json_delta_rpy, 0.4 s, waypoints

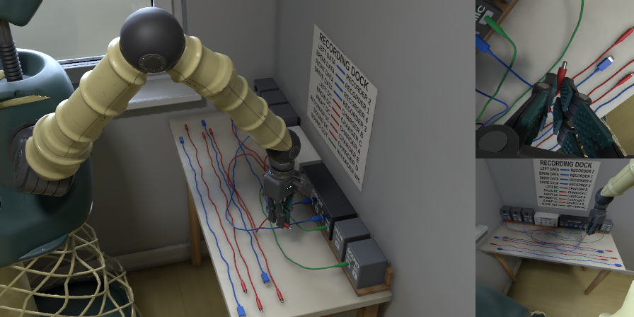R 617 -407 886, 0 -1 -100, -93 -36 0, 8. Base. Camera 76 -1419 1904, 31 75 -59, 92 -38 0

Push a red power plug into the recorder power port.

{"arm": {"position": {"x": 39.8, "y": 77.5, "z": -0.6}, "rotation": {"roll": 0.4, "pitch": -0.2, "yaw": 24.7}, "grip": 0.00}}
